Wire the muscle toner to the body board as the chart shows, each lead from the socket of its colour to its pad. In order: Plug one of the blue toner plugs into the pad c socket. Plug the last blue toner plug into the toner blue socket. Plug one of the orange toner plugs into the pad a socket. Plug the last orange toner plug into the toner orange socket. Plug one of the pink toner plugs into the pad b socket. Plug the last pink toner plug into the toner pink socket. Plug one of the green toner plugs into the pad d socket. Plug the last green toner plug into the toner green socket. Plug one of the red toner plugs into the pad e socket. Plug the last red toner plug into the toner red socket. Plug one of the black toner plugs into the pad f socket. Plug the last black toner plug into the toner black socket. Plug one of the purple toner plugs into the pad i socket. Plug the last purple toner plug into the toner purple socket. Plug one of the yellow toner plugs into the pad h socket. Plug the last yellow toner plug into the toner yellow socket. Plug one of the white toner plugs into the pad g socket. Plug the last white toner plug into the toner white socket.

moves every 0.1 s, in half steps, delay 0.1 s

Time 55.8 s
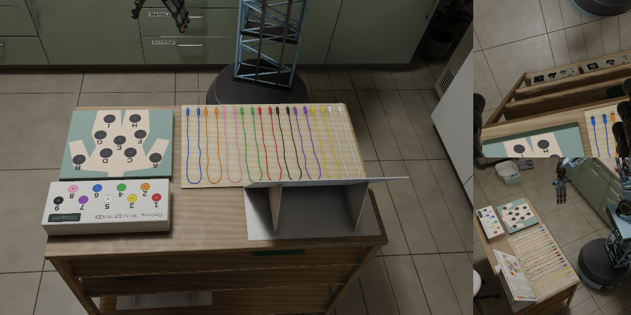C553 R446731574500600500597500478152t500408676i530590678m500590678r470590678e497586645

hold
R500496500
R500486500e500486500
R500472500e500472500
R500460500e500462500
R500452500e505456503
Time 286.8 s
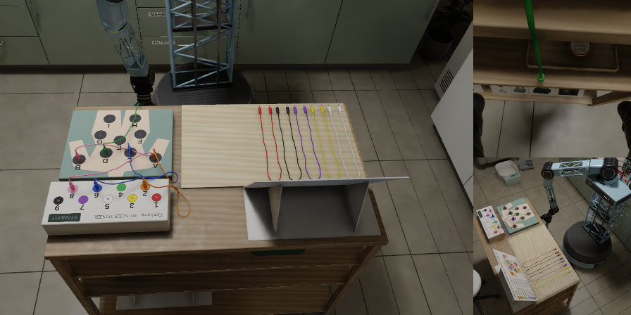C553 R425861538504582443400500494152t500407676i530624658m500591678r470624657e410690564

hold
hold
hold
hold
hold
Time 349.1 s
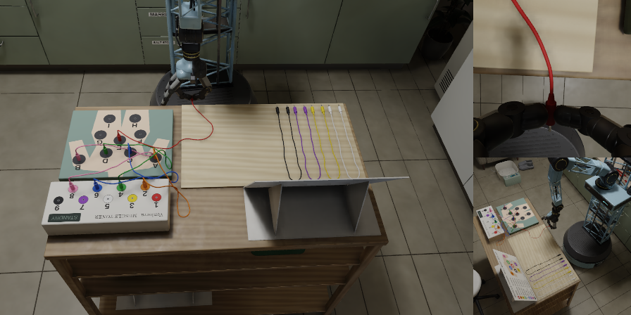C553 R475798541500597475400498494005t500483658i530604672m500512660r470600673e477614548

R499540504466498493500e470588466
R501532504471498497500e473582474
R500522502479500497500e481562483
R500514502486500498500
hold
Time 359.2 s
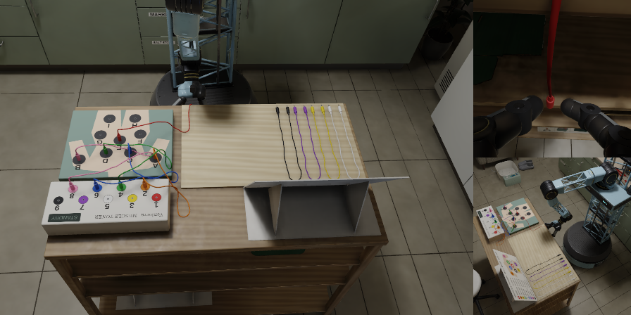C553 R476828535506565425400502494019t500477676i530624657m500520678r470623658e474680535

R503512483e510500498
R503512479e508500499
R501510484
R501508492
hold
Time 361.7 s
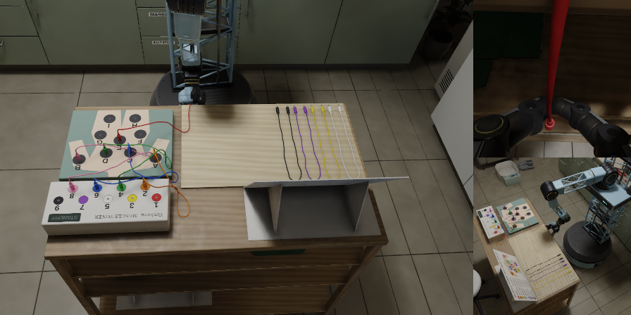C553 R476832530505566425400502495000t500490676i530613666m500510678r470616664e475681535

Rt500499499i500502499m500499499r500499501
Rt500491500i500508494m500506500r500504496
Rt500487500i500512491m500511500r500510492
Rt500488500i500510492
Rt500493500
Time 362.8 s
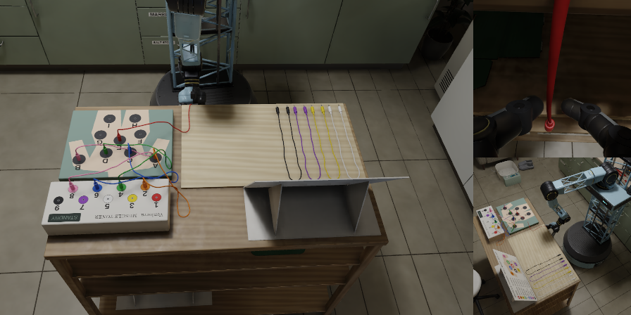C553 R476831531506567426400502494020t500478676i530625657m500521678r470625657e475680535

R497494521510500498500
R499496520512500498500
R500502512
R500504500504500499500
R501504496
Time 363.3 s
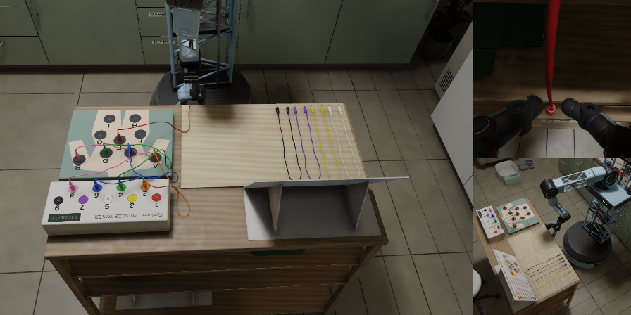C553 R476831535507572431400504494020t500478676i530625657m500521678r470625657e474676535

hold
R500500500
Rt500502500m500498500
Rt500505500m500494500
hold
Rt500505500m500494500
Rt500505500m500494500
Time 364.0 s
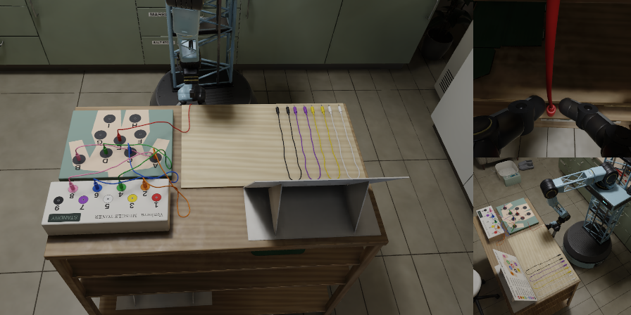C553 R476832534507572431400504494012t500481676i530625657m500517678r470625657e474676535

Rt500505500m500494500
Rt500505500m500494500
Rt500501500m500498499
Rt500504498i500499501m500493497r500499501
Rt500507497i500496503m500488495r500496504
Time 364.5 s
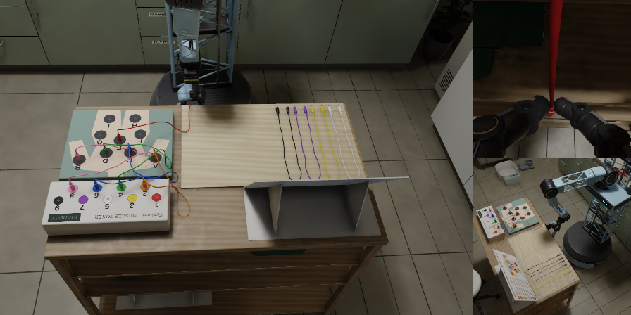C553 R476832534507572431400504494003t500485676i530625657m500512679r470625657e474676535

Rt500509496i500491507m500485494r500491507
Ri500492507r500491507
Ri500492506r500492506
Ri500492506r500492506
Ri500492506r500492505
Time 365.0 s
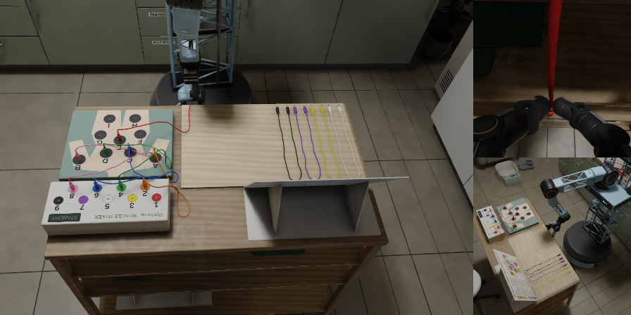C553 R476832534507572431400504494001t500486676i530616664m500510678r470615665e474676535

Ri500492505r500492505
R501496504i500493504r500492505
R499492508i500497502r500492505
R498486514i500495502r500492504
R497482521
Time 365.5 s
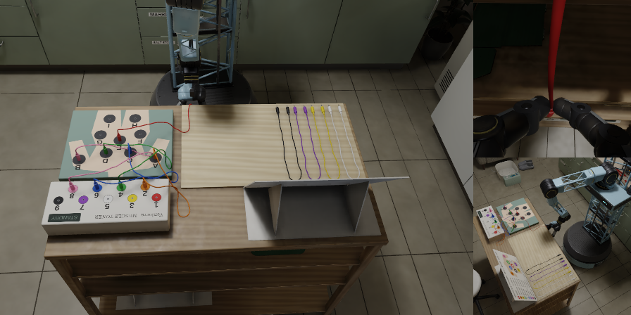C553 R476830535507572431400504494001t500486676i530606672m500510678r470602673e474675535

R499476529i500497502
R497470533i500495502r500496502e504488499
R496460537
R498454537i500498501r500497501
R497446531i500497501
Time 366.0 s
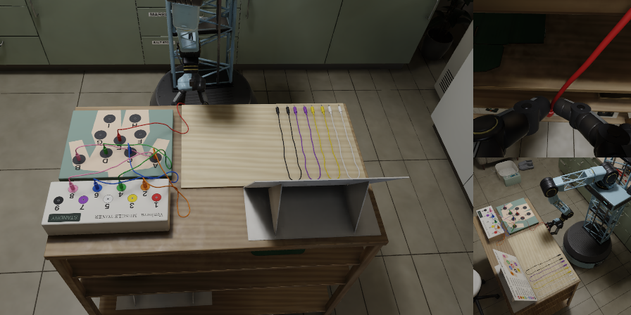C553 R476822544507572431400504494001t500486676i530597675m500510678r470595676e474670535

R498440523
R500432512e505442503
R500428502
R502422489
R501418482
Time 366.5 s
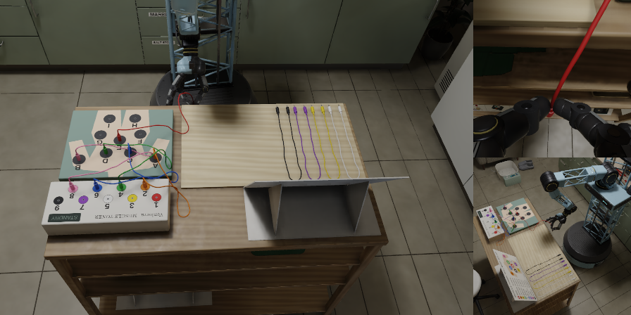C553 R476806548507572431400504494001t500486676i530594676m500510678r470594676e474657535

R502416475e512392522
R501416469
R500416464
R497416460
R497416458e512382551
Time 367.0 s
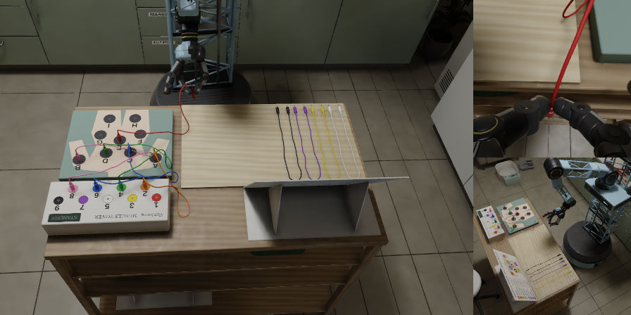C553 R476781540507572431400504494001t500486676i530594676m500510678r470594676e475620545

R497416458e518386558
R497414454e545390564
R494412448e574396567
R495412444e554402572
R494418440498498502500
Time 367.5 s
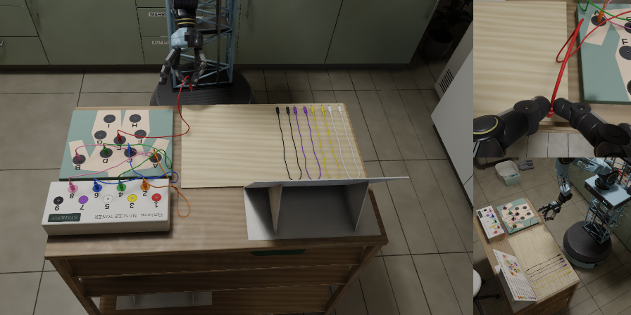C553 R475757527508572431400505494001t500486676i530594676m500510678r470594676e487591562

R487430435498496502500
R488442429500492502500
R489456421500488502500
R486466413498484500500e470486515
R483480408496482501500
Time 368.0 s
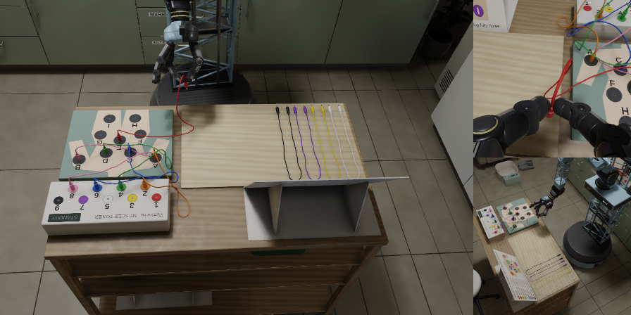C553 R472742510510572431401503488001t500486676i530595676m500510678r470594676e483579574

R482492402496480503500
R483498397496476503500
R483498395496476501500e447532474
R483500395498476500500e451538472
R483500397498476500500e452542469
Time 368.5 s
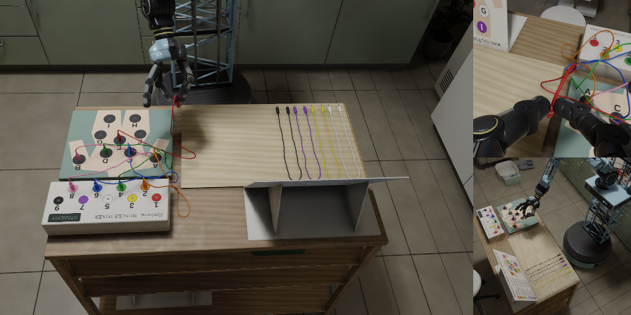C553 R467739483523570433405501468001t500486676i530595676m500510678r470594676e472584570

R483500395496476501500
R483500395496476501500
R483500395496478501500
R485500395496478501500
R487502397496478501500
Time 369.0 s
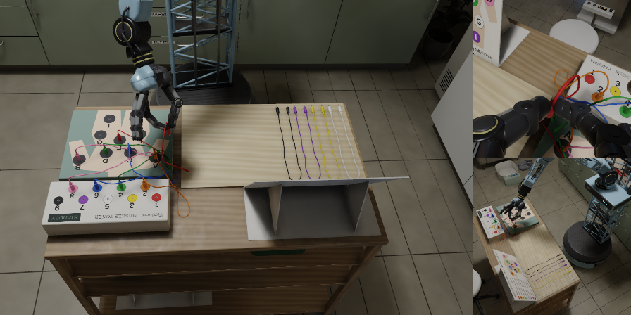C553 R462739451538569439416498446001t500486676i530595676m500510678r470594676e459601558

R488506401496478501500
R489512409496480501500
R491520418496484501500
R493530430496488501500
R493538442496492501500
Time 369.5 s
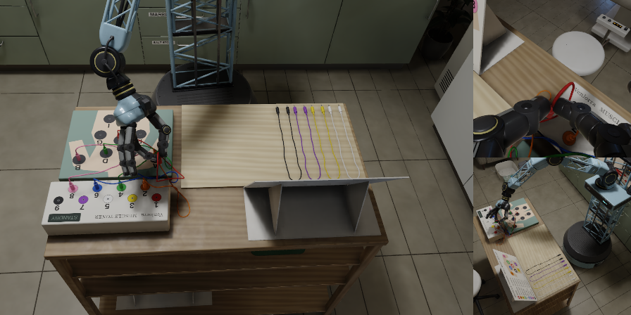C553 R458742426548569446427496431001t500486676i530595676m500510678r470594676e458623546

R495544456496496499500
R497544468498498498500
R498540478
R501534484
R500526490
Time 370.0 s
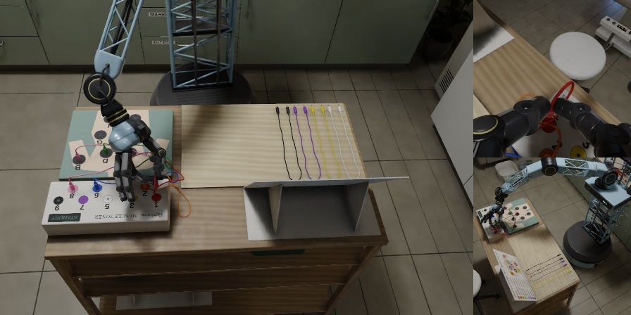C553 R457753416550569447430495428001t500486676i530595676m500510678r470594676e457640541

R499516494
R500508498
hold
hold
hold
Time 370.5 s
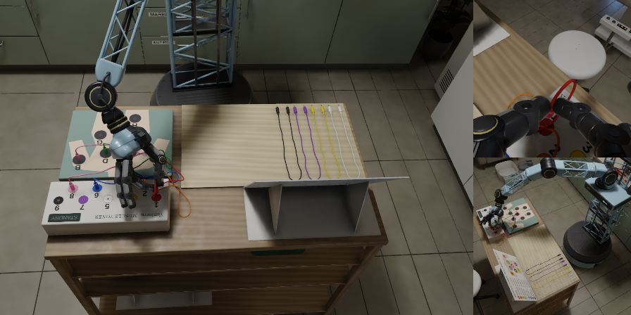C553 R457756415550568446430495429001t500486676i530595676m500510678r470594676e457643540

R500508500t500510496m500485493
R498518502500502502500t500512495m500482491
R498530502501502504500m500481491
R498532502501502504500
R497528505
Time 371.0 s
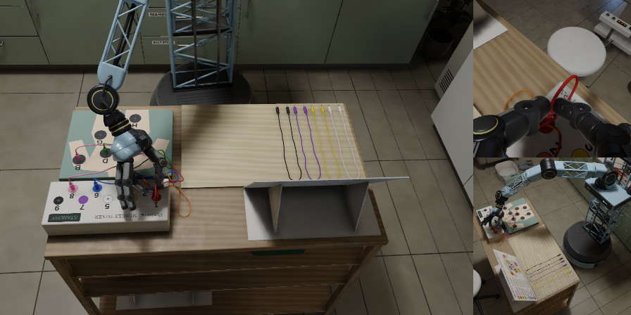C553 R456762415548569446429494430000t500486676i530595676m500510678r470594676e457646540

R497518507500500500500
R494508511500498500500
R491502518500496500500
R487500522500494500500
R485500523
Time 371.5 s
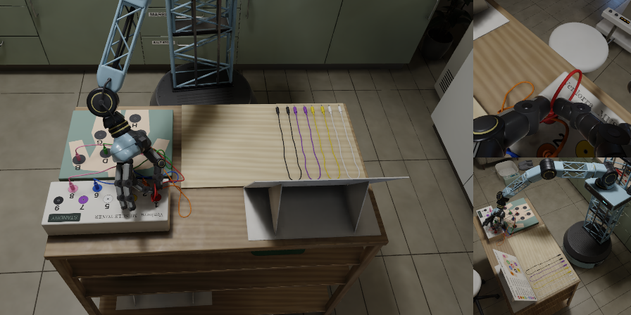C553 R454764419549569447431494428000t500486676i530595676m500510678r470594676e455645540

R485500523500496500500e481490505
R487498522500494500500
R487498520
R490496516502496500500
R499492504502498500500
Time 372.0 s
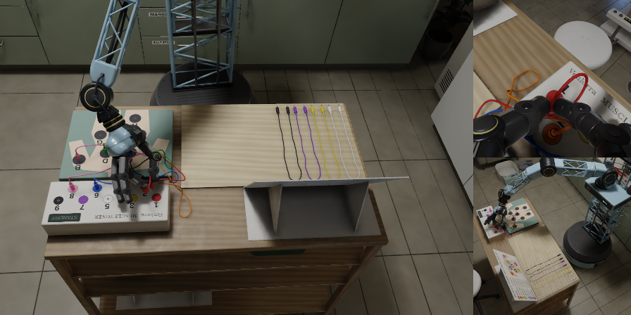C553 R451764425551569449434494425000t500486676i530595676m500510678r470594676e452643542

R507488491
R515486479500504500500
R518486475500506500500
R518486473500506500500
R518488475500504500500
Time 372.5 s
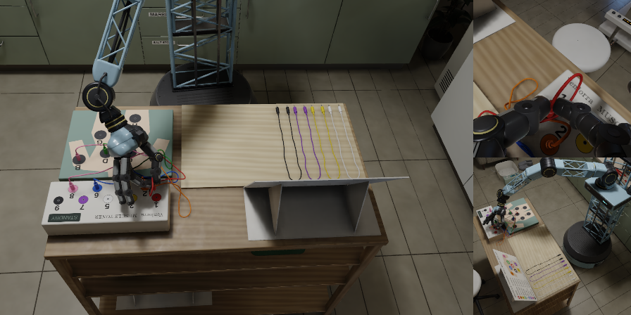C553 R454760419549570448431495427000t500486676i530595676m500510678r470594676e456643541

R517490479498504500500
R512492484
hold
hold
R500500500
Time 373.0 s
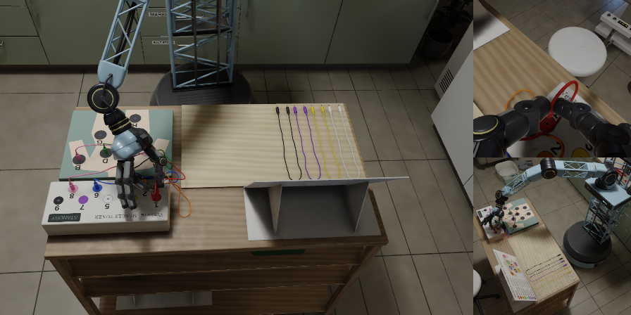C553 R457759416548569447430494429000t500486676i530595676m500510678r470594676e458643540

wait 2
R496506503
R495514507502502502500
R493520507
R495520505
R496520503
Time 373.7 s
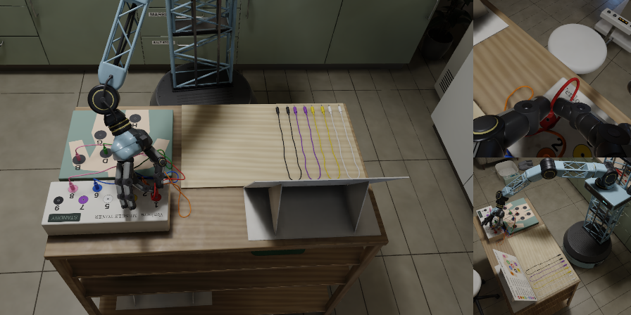C553 R456761417548570447430494429000t500486676i530595676m500510678r470594676e458644540

R498516502
R500512502
R500508500
R500506500
hold
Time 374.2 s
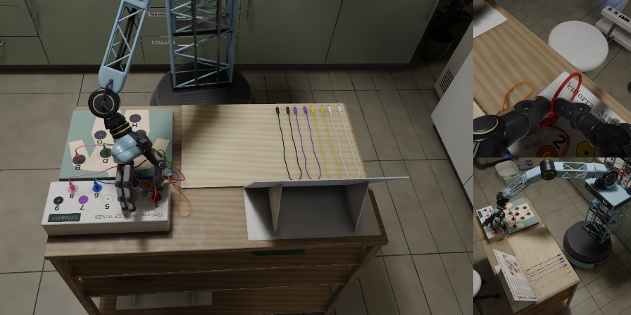C553 R455765417548570447430494429000t500486676i530595676m500510678r470594676e457647539

hold
R500506500
R500510500500500498500
R500514500
R500518500e490514500
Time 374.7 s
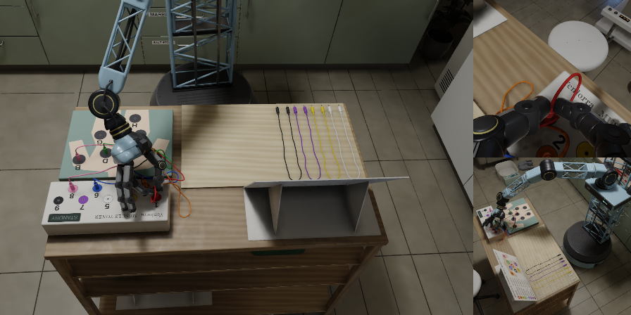C553 R455766417548570447430494429000t500487676i530595676m500510678r470594676e457648539

R500518500
R500524502
R500528502
R500528502
R500526500
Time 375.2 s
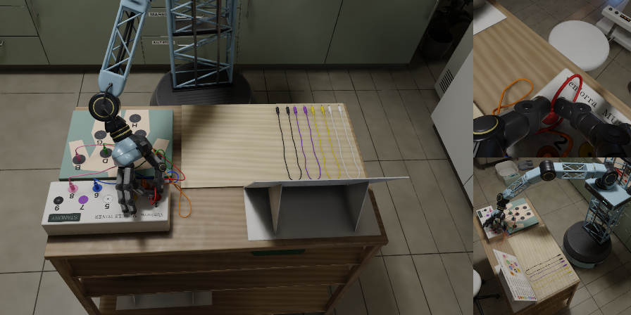C553 R455768417548569446430494429000t500487675i530595676m500510678r470594676e455650539

R500528500
hold
hold
R500514500
R500502500
R500502500t500506497i500508496m500488494r500508496
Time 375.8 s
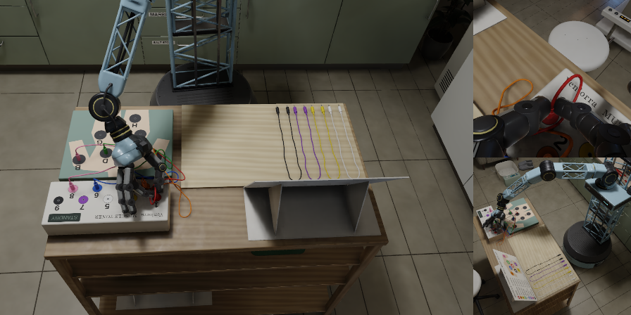C553 R455768417548569446430494429000t500487675i530595676m500510678r470594676e455650539

Rt500497499i500520489m500501498r500517491
Rt500491501i500520488m500509500r500523486
Rt500491501i500516490m500511500
Rt500491501i500514489m500511501r500514490
Rt500495501m500505501r500509493
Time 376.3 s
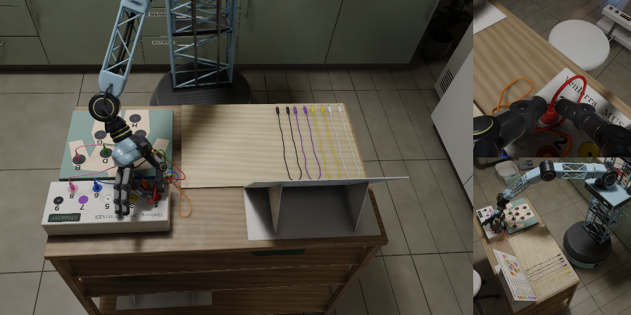C553 R455769417548570447429495429015t500480676i530616664m500518678r470617663e456650539

Rt500499500i500507494r500506495
Rm500499500
hold
Rr500501499
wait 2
R499496504t500504500m500497500
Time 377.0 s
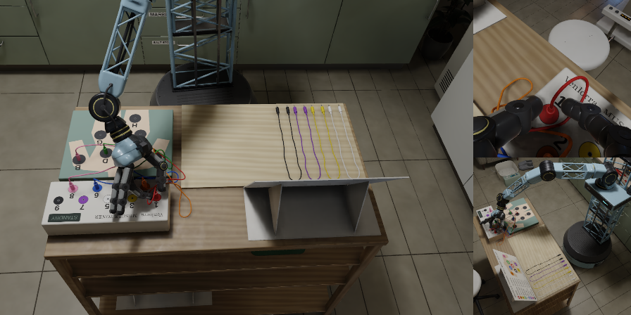C553 R455768417548570447430495429020t500477676i530625657m500521678r470625657e456650539

R495490507t500502499i500499501m500497499r500499501
R492480511t500505499i500495504m500493498r500495504
R493472517t500502500i500501500m500498500r500501500
R500464526498500500500t500501500i500501500m500499500r500501500
R509456533496500501500t500503499i500498501m500496499r500498502
